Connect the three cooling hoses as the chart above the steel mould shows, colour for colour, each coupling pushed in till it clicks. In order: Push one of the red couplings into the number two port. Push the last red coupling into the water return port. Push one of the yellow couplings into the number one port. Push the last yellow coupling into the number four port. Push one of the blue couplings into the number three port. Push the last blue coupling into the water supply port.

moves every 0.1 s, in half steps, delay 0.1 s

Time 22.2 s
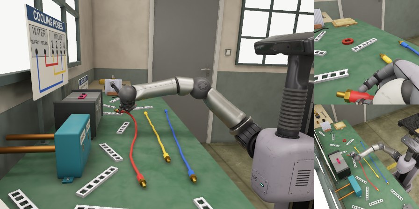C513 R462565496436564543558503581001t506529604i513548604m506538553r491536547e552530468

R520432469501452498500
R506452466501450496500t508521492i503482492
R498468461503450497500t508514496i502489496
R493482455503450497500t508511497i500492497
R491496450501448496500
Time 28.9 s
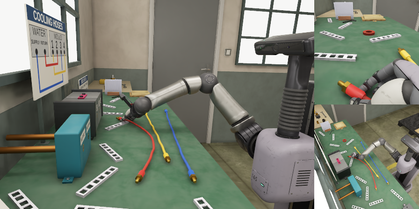C513 R463583499430566525532498595004t514526604i514548605m506537560r491534554e556532478

Rr500500498
Ri505473485m500500497r500500498
Ri505472485r500500498
hold
Rm500500498r500501498
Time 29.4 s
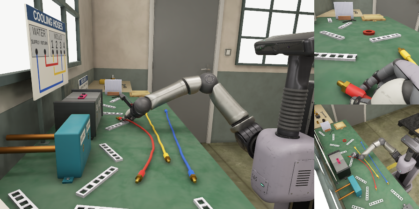C513 R463583499430567525532498595003t514527604i514549605m506537556r491534551e556532478

hold
hold
R510484502502498501500m500500498r500501498
R521466506501496503500
R538434508501490503500t502525489i505475487m500501498
R549410501500484504500t502517494i503482492r500501499
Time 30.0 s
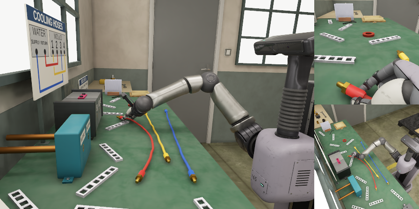C513 R464580499429566525531498595003t513527604i513549605m506537553r491536547e557531479

R543398476501474503500t502513496i502486495
R529400445502466501500
R501424411501458498500t504513496
R477450389500452496500
R459478387500450496500
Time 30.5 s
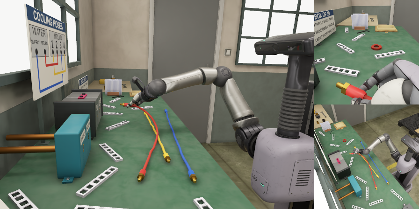C513 R469561487425566506507498600005t513526604i513549606m506538552r491537547e572525483

R450498394500450496500
R444516409500452496500t502517495i503483493
R442530425500454496500t503519493i504480491
R445538446501462498500t503522492i505477490
R453538466501472498500t503525490i505475488
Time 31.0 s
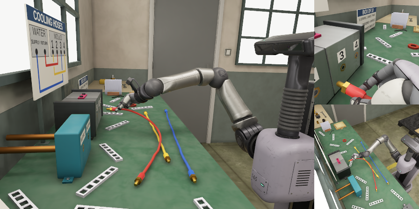C513 R459564470429568484476498597004t514527604i513549606m506538552r491537547e567526481

R470526483500482500500t504527488i506473486
R486514493t503520492i504480490
R497504497t502513496i503486495
hold
hold
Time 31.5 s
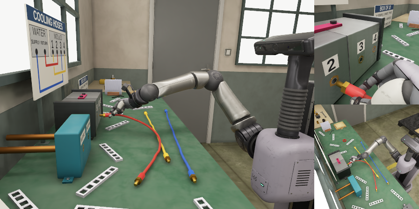C513 R454568467431568477466498594005t514526604i515549606m506538552r491537547e562529481

Ri501485494
R501498498500504500500
R499502497499512502500
R495504496499516502500
R489502494
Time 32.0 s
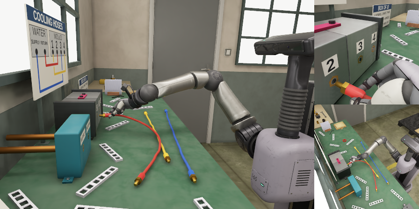C513 R454569467430568480471499596005t514526604i514549606m506538552r491537547e561529480

R485500494
R482498496
R486498497
R491498497
hold
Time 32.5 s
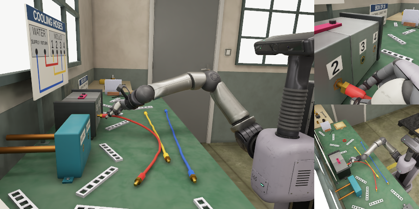C513 R451569466429568482474499596005t513526604i514549606m506538552r491537547e558530477

Rt504516495i502485494
Rt505519493i503482492
Rt505522492i503480491
Rt505527488i505475487
R492498497t506533484i507470482
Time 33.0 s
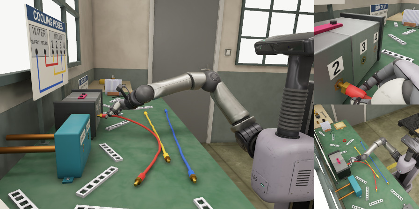C513 R450569466429568481473499596004t514526604i513548605m506538552r491537547e558530477

R485500494t506534482i507468480
R479500492
R476500491
R476498491
R474498490
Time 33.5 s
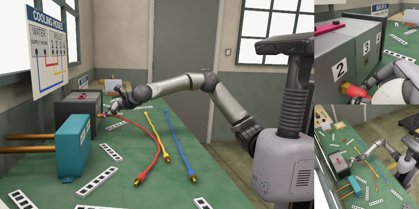C513 R448569466429568482474499597003t512528604i513548605m506538552r491537547e556531475

R476500489
hold
Rt505533483
hold
hold
R496500494
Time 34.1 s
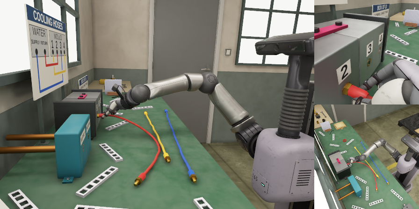C513 R447569465429568482474499597003t511528604i513548605m506538552r491537547e554532474

R503498497
R513492500501500503500t506532483i507467480
R518484503
hold
hold
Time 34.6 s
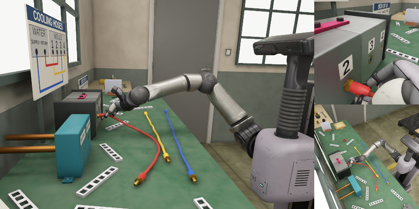C513 R446571465429568482474499597000t512533602i514545605m506538552r491537546e555531475

hold
hold
R512482502499500502500t504526487i506473483m500500501r500499501
R510482502t502513495i503487493m500499504r500498504
R510480502t500496501i499505500m499499507r500497507
R512478502t500490502i499512501m499499508r500499506
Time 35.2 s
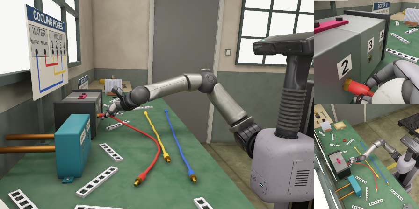C513 R447570465429569482474499597000t513532603i514545605m506537554r491535549e555531475

R515466506501498503500t500490501i499511500m499500507r500500506
R515462510501494498500t501493500i500508500m500499503r500500505
R527450525501486496500t500497500i499503500m500500502r500499502
R543440546500478494500t501500500i500499500
R557446570501468492500t500501500i500498500r500500499
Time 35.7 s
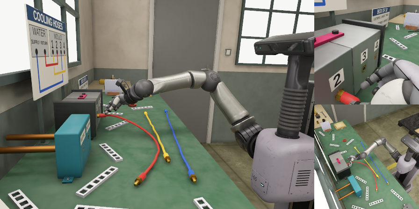C513 R450563468430569479470498595014t513521605i513558605m505536562r491534556e559530478

R563462589504460489500t500502500
R561484595505456487500
R557502594507454488500e554576607
R550520585507454488500e540598600
R544534576509454488500e527610589
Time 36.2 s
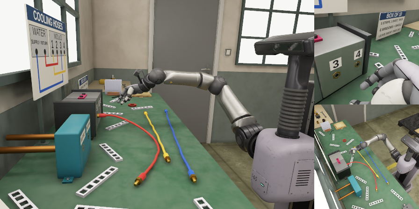C513 R464558487446575462442500581011t513523605i513556605m505536563r491534555e574541502

R537544567508456490500e516612572
R532550557510458491500e510604555
R526548546509464493500e505586538
R520542533507472494500e504566525
R512528519503482497500
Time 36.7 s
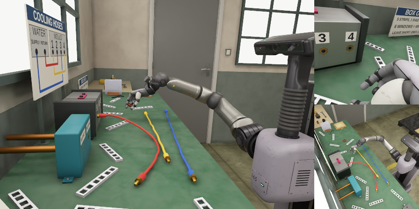C513 R471568499463580453422500562011t513523605i513556605m505536563r491534555e576560514

hold
hold
hold
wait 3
R500512496502496501500t500505500i500496500
R498528495502494501500e498524506
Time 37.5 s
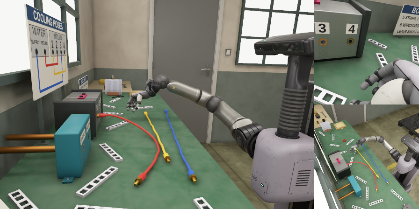C513 R471570500465581452419500559011t513523605i513556605m505536563r491534555e576563514

R498540495500492500500t500505500i500495500e497534508
R497544497500492500500t500505500i501495500e499536508
R499544497i501495500
R500542496500496500500t500508497i501492497m500500499r500500499
R491530490500496500500t500501500i500498500r501500500
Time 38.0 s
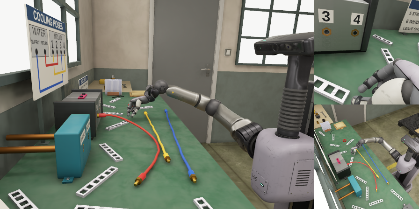C513 R471578499468581451417500555000t513531605i514548605m505537563r491534555e576569516

R484516481500494500500t501508497i501492497m500500499r500500499
R474504473500492500500t502516493i503485493m500500497r500500498
R471500470500490500500t500497501i500503501m500500501r500500501
R467498469500490500500t500499501i500501501m500500499r500500499
R467498469500490500500m500500499
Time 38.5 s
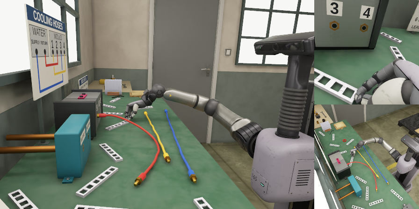C513 R467581496470581450414500551000t513535603i514544604m505537561r492534554e573567515

R468498467500490500500t499498501i499502501m500500501r500500501
R468498467500490500500
R469498467502490501500
R473498471502490501500t500499500i500501500
R482498480
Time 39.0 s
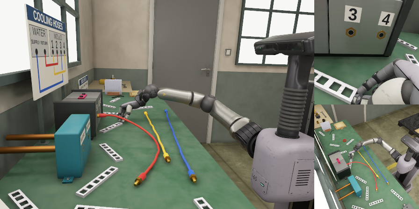C513 R461581489474581448411500545000t512532605i513547606m505536562r492534555e567561510

hold
R498498495
hold
hold
R504480501497500501500t500493500i499507500
R509458505495500502500t500484500i499515500
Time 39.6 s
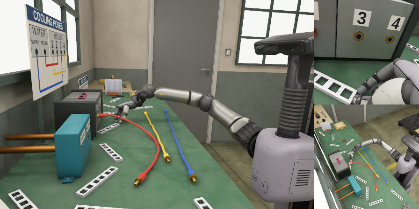C513 R458581487475581447409500542000t512531604i514547605m505537562r492534556e564560508

R514426507492498505500t500484500i499515500
R519404505489496507500
R526386493486492510500
R532380476483488511500
R540394444482480513500
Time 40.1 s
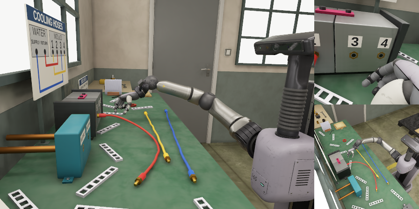C513 R461565488473576441408499540023t512515604i512564605m505537562r492534556e566557508

R547418415484474515500
R549450390486472514500
R550476378488472510500
R548494371491476507500
R546502365492478504500
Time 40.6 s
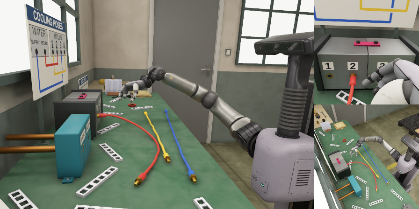C513 R471551469478567429403494524023t512514604i512564605m505537562r492534556e569557510

R546508365495482502500
R546512365496484500500
R546514365496486500500
R546516365496486499500
R546518365496486499500
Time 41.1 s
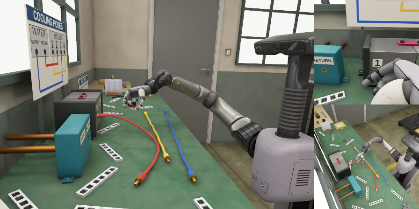C513 R480553441486564425401493512023t512514604i512564605m505537562r492534556e568555508

R546518365497488497500
R544520365499488497500
R544522365499490497500e479446454
R543526367499488497500e477444447
R543530367500488496500
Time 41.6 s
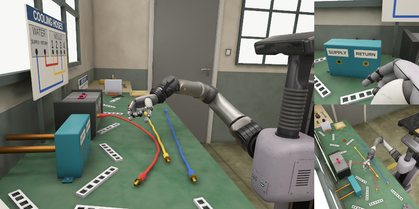C513 R489557413494563423400495504023t512514604i512564605m505537562r492534556e564545500

R542536369500488496500
R539542372500488496500
R536552379501488498500
R531558394501490498500
R522562418501490498500
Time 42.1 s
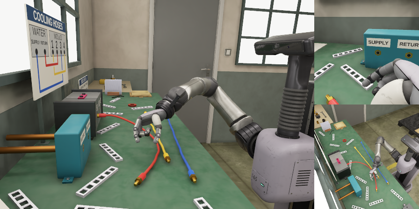C513 R497565389501563423400497497023t512514604i512564605m505537562r492534556e559537488

R515556444501492498500
R507540470
hold
hold
hold
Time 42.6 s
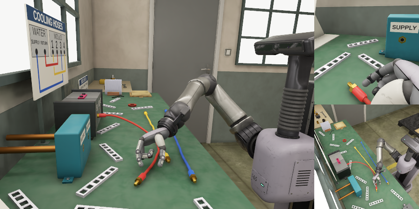C513 R500575378506564423400499492023t512514604i512564605m505537562r492534556e555534479

R501500498
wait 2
R482512491506502502500t500506500i500495500
R466526483509506503500
R466540481i500495500
R478542485t500504500i500495500
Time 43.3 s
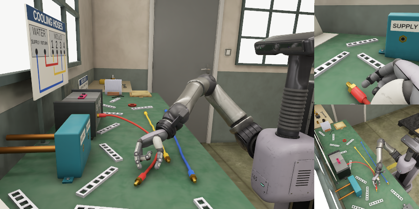C513 R496577377504566425400498493017t512519604i513560605m505537562r492534556e552534475

R492532493t500504500i500495500
Rt500504500i500494500
Rt500504500i500494500
Rt499504500i501494500
Rt499504500i501494500
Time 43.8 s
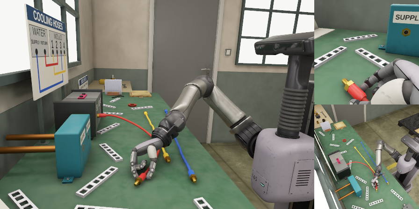C513 R495582376503567425400497494008t514523605i513552606m505537562r492534556e550535474

Rt499506499i501493498
Rt500517494i503483493m500500498r500500498
Rt501527488i505475486m500500497
Rt502528487i505475486r500500497
Rt502529487i505473486m500500497
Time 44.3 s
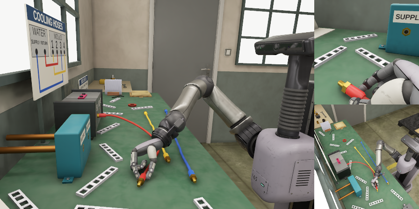C513 R495582376503567426400497494004t515526604i514549605m505537561r492534554e550535474

Rr500500498
R501498498m500500497r500500498
R509486499500506500500r500500498
R518470503500512500500
R527446508500522500500t501521492i504479490m500500498r500500498
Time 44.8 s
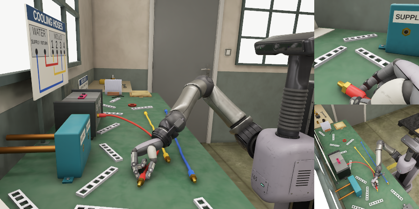C513 R495582376502567426400498495004t514526604i513549605m505537557r492534551e551535474

R528430517498530499500t500513496i502487495m500500498
R516424527498538499500m500500498r500501498
R501426537500544500500t501513496m500500498
R481434546500548500500r500501499
R466440551502548501500
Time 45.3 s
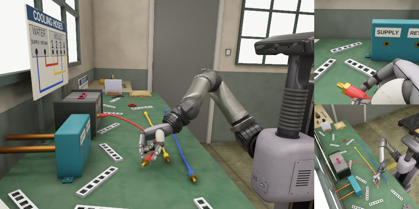C513 R497568381484566427402498520005t513526604i513549605m505537554r492535548e561527475

R452450555502550501500
R448458555503550499500t502514496m500501499r500501499e500494487
R446468553501550498500e491498484
R445478550501550498500
R445488546502548501500
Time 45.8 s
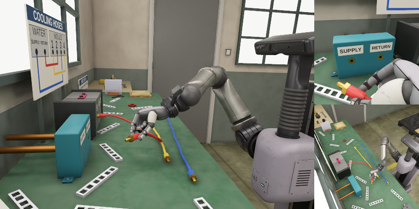C513 R486559393460567437415498552005t513526604i513549605m505538553r492536547e562524472

R446496542502548501500
R447504538502550501500
R448510536500550500500t503514496i502487495
R449518534500550500500
R450524532500548500500
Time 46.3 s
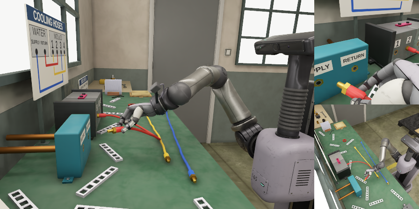C513 R476559401443568453435498576005t513526604i513549605m505538553r492536547e560523464

R452530531500546500500
R456534526500544500500
R464534521500536500500
R475530516500528500500
R486520510
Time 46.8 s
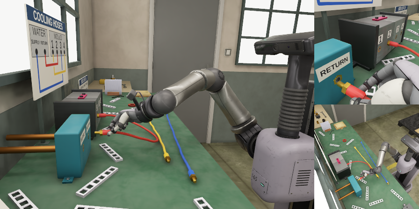C513 R465566408431568475464499593005t514526604i513549605m505538553r492536547e553527451

R494510504502508501500
hold
hold
hold
hold
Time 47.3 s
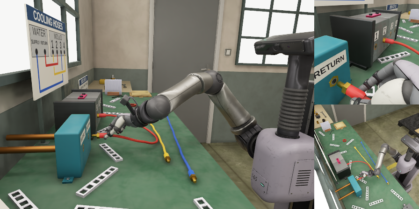C513 R463568410430568479469498595005t514526604i513549605m505538553r492536547e552528450

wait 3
R497500501500496500500
R495500502499492502500
R489500502499492502500t503514495
R485500499
R484498496
R485498494
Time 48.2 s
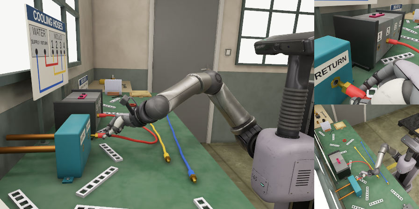C513 R461568410430567476466498594005t515526604i513550606m505538553r492536547e551528451

R489498496
hold
hold
Rt503516495i503484494
Rt503519494i504481492
Rt503521492i504479490
